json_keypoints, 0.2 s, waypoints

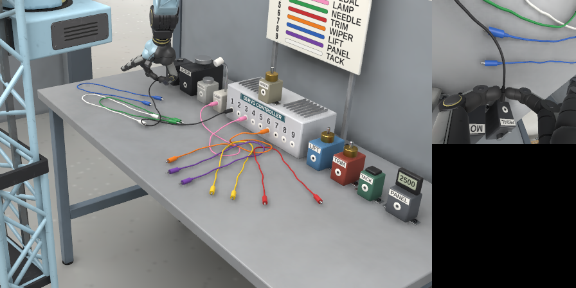R 777 431 64, 17 30 -94, -35 91 23, 5, tips 0 -17 157, 30 126 156, 0 11 159, -30 123 159. Camera -595 -1159 866, 65 61 -45, 70 -72 4
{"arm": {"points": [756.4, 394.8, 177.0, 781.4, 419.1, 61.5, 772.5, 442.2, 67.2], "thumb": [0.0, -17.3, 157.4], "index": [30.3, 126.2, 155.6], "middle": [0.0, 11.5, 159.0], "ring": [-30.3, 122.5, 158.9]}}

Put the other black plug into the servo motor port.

{"arm": {"points": [754.2, 377.9, 176.3, 784.4, 399.8, 61.8, 782.9, 419.1, 66.9], "thumb": [0.0, -3.7, 148.7], "index": [30.3, 125.9, 155.9], "middle": [0.0, -11.5, 144.5], "ring": [-30.3, 127.1, 154.3]}}
